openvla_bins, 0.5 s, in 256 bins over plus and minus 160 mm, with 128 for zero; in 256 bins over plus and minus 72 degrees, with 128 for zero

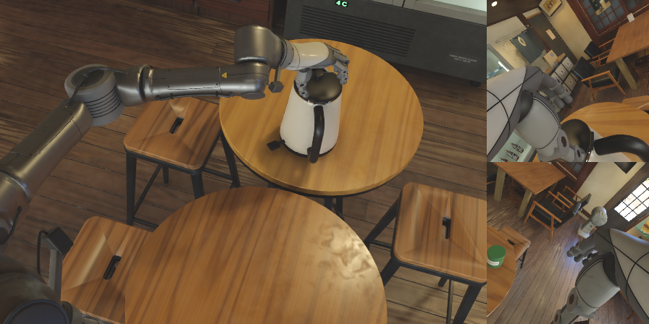R -114 254 622, -3 59 80, 95 26 -16, 104, tips 9 -10 133, 25 112 135, 7 113 135, -11 113 131. L 188 -178 1254, 33 45 83, -89 44 11, 72, tips 11 -3 134, 25 -91 135, 6 -92 135, -11 -92 131. Camera 2179, 3 -59 -80

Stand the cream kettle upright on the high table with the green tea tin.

130 128 129 128 128 128 255 128 128 128 128 128 128 128 128 128 128 128 128 125 205 139 128 128 128 162 128 127 128 128 128 128 128 128 128 128 128 128
